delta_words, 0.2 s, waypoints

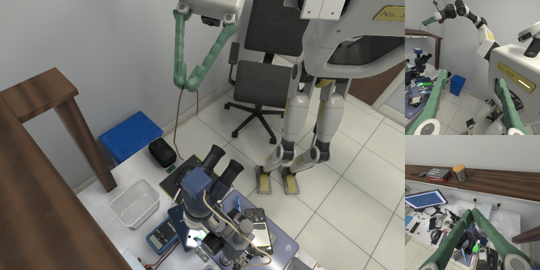R -11 280 309, -26 59 -76, -95 0 32, 0. L 688 326 444, -86 16 49, 48 -12 87, 124. Camera 960, 4 81 59, 100 -5 0

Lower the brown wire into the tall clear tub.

R right 0 close 1
